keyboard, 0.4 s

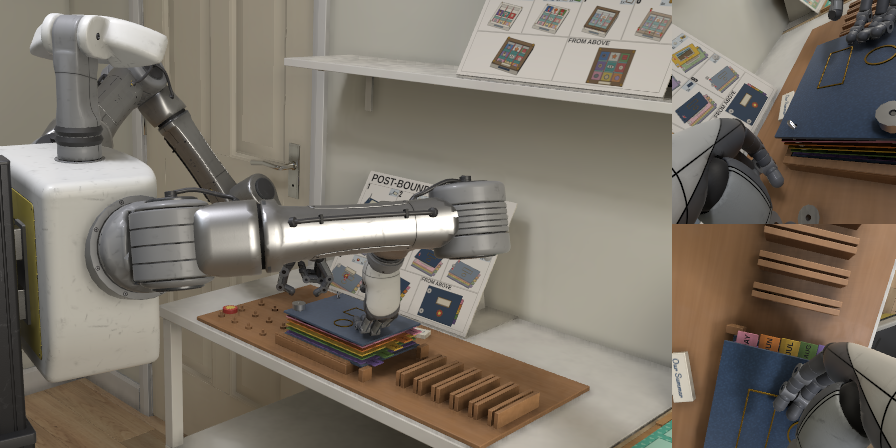R 78 576 1595, -31 44 84, 15 90 -41, 39, tips 14 23 134, 25 78 136, 6 78 135, -11 79 131. L -48 629 1784, 0 100 0, -100 0 3, 22, tips 15 -24 122, 17 -77 124, 7 -47 80, -11 -43 71. Base. Camera 697, 1 26 97, 100 -3 0

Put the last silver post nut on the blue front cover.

R> z11 L> f10 q1 x1
